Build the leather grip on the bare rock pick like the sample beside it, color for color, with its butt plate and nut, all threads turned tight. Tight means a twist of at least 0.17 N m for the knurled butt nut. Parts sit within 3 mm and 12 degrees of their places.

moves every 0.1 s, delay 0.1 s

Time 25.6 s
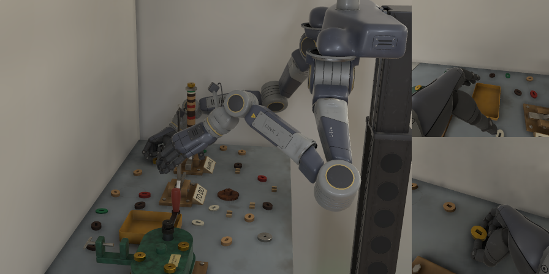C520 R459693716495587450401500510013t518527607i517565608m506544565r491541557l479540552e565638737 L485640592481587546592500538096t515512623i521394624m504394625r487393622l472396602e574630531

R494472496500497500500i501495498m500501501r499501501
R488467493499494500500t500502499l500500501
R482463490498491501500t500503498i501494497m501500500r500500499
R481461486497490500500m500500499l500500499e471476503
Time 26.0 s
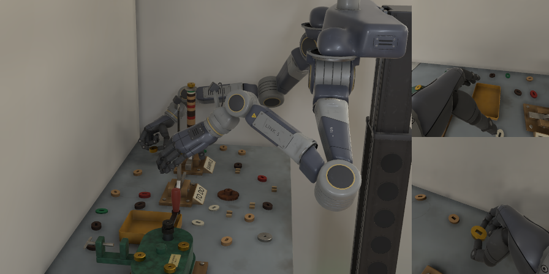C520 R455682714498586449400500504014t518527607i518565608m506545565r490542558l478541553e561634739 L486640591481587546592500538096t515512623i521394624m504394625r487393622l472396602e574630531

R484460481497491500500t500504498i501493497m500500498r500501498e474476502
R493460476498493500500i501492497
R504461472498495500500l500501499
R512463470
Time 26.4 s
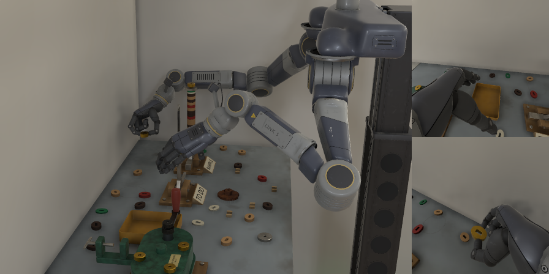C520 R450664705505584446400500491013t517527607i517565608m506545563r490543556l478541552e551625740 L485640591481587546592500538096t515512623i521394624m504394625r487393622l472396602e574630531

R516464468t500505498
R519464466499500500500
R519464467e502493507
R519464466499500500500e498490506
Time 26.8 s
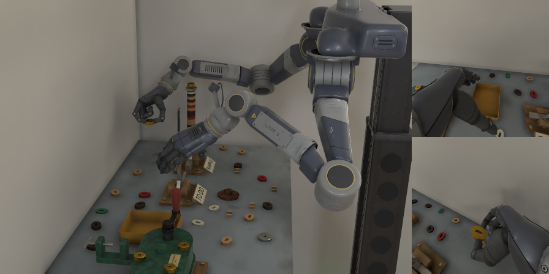C520 R457647689505584445400500491013t517527607i517565609m506545563r490543556l478542551e553623743 L485640591481587546592500538096t515512623i521394624m504394625r487393622l472396602e574630531

R520464466498500500500e495490504
R521465467
R523467467500499499500
R526468467502499500500
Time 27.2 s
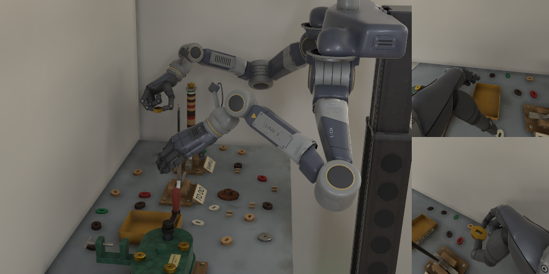C520 R466631674505583445400500490013t517527607i517565609m506545563r490543556l478542551e551619745 L485640591481587546592500538096t515512623i521394624m504394625r487393622l472396602e574630531

R529471467503499500500
R530474470503499500500
R528478474503499500500e488484499
R522484480503499500500e490485500
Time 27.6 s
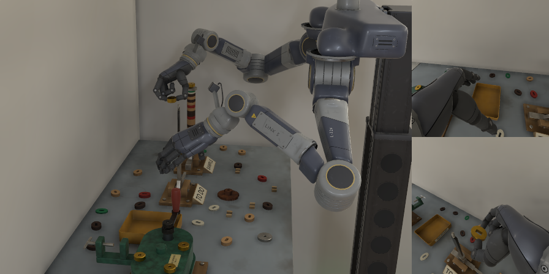C520 R478620660505586449401500489013t517527607i517565609m506545563r490543556l478542551e546613745 L485640591481587546592500538096t515512623i521394624m504394625r487393622l472396602e574630531

R515490488
R508494494
R503497498500500500500
hold
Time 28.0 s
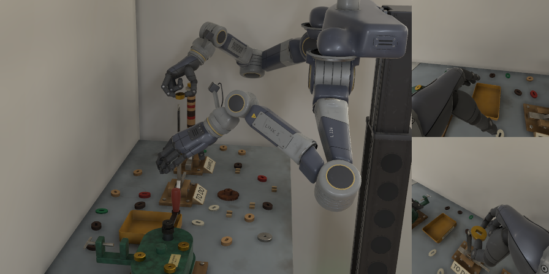C520 R482618657506587450401500489013t517527607i517565609m506545563r490543556l478542551e544610744 L485640591481587546592500538096t515512623i521394624m504394625r487393622l472396602e574630531

hold
R501500498
R501499495
R500499490
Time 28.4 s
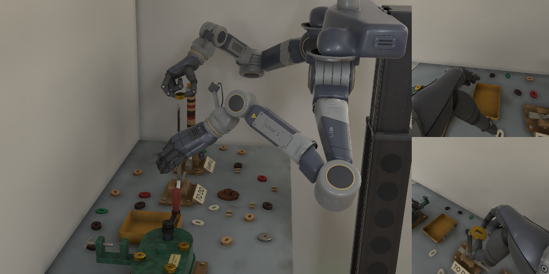C520 R482618656506587450401500489013t517527607i517565609m506545563r490543556l478542551e543610743 L485640591481587546592500538096t515512623i521394624m504394625r487393622l472396602e574630531

R499500486500501500500
R500503488
R500506492
R501509496
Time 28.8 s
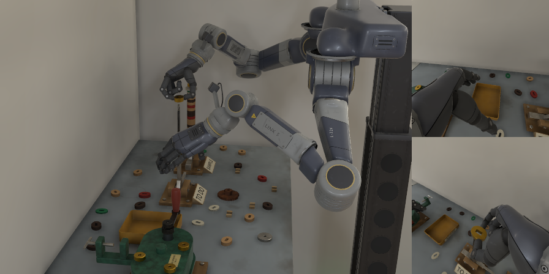C520 R482619651505587451401501490013t517527607i517565609m506545563r490543556l478542551e541610741 L485640591481587546592500538096t515512623i521394624m504394625r487393622l472396602e574630531

R501511499
R502512501
R501513501
R501515501e506507502
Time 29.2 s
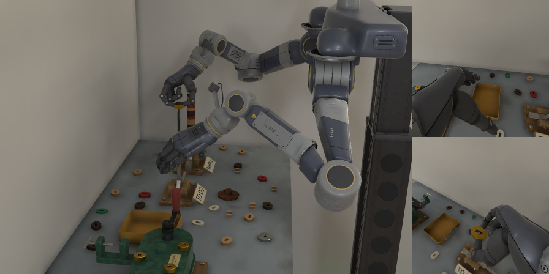C520 R481625650505587450401500490013t517527607i517565609m506545563r490543556l478542551e542614740 L485640591481587546592500538096t515512623i521394624m504394625r487393622l472396602e574630531

R501518501
R501523501
R502530500
R501534500e513519499
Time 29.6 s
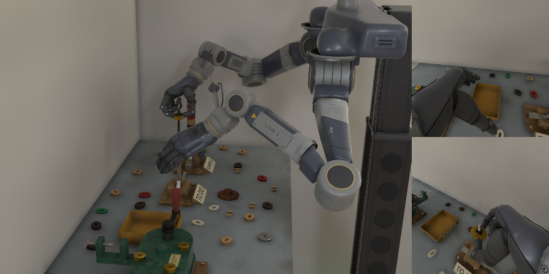C520 R481633650505587450401500490013t517527607i517565609m506545563r490543556l478542551e545617740 L485640591481587546592500538096t515512623i521394624m504394625r487393622l472396602e574630531

R501535500e513518499
R501535500t500502499i501494497e514518498
R501535500t501501499i501496498l501499501e514517497
R501536500m500500502r500500502e513516496
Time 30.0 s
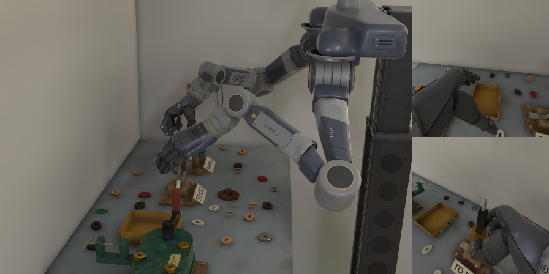C520 R481651650505587450401500490013t517527607i517565608m506545563r490543556l478542551e552627739 L485640591481587546592500538096t515512623i521394624m504394625r487393622l472396602e574630531

R501535500t500501499r500499502l501499502e513515496
R501530500m500500502r500499502e511513496
R501523500e508510496
R502515500e505506498
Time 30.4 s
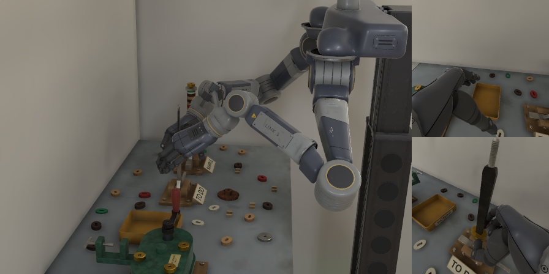C520 R481665650505587450401500490013t517527607i518565608m506545566r490542559l479541553e557633737 L485640591481587546592500538096t515512623i521394624m504394625r487393622l472396602e574630531

R501507501
hold
hold
R501501500i500497498m500500501
Rt500501500i500499500
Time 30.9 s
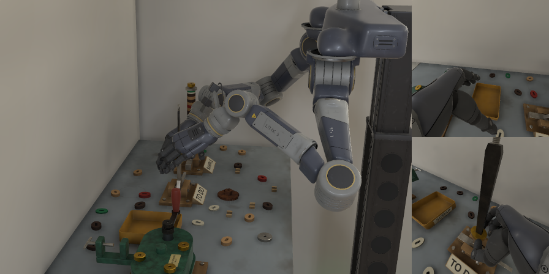C520 R481667650505587450401500490013t517527607i518565608m506545566r490542559l479541553e558634737 L486640591481587546592500538096t515512623i521394624m504394625r487393622l472396602e574630531

Rt500499500i500501500m500500499
Rt500497500i500502500m500500499
R501500500t500496501i500503500
Rt499495501i499504500
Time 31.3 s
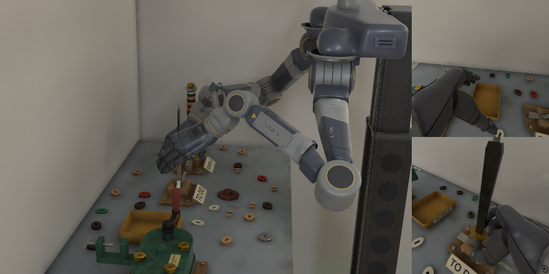C520 R481667650505587450401500490017t517524607i517568608m506545565r490542559l479541553e558634737 L485640591481587546592500538096t515512623i521394624m504394625r487393622l472396602e574630531

Rt499495500i499507500m500499504r500499503l500499502
Rm500500506r500499505
Rm500500506
Rm500500505r500500504l500500502
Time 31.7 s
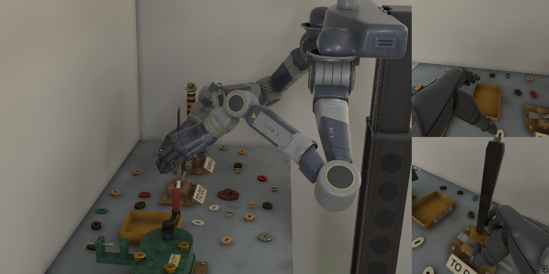C520 R482667650505587450401500490025t517519607i516574608m506544571r490541563l478540555e558634737 L485640591481587546592500538096t515512623i521394624m504394625r487393622l472396602e574630531

Rr500500502
R501497502r500500502l500500502
R501495504l500500502
R500490506500501501500
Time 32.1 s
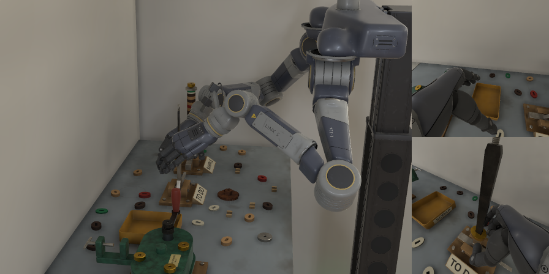C520 R482666651505587450401500490025t516519607i516574608m506544574r490541566l478540558e558633737 L485640591481587546592500538096t515512623i521394624m504394625r487393622l472396602e574630531

R499485509500502501500
R499477511500505500500l501500501
R500470513500509500500e497493506
R500466516500514500500e497493505
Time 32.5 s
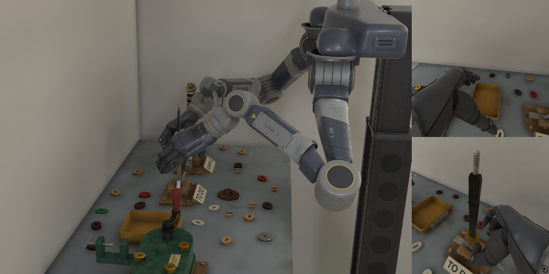C520 R481656655501587450400500498025t516519607i516574608m506544574r490541566l479540559e558631739 L485640591481587546592500538096t515512623i521394624m504394625r487393622l472396602e574631531

R500464517500517500500l500499501e496493503
R501465519500518500500e495493502
R501469520500518500500e494494502
R501474520500516500500e494494502
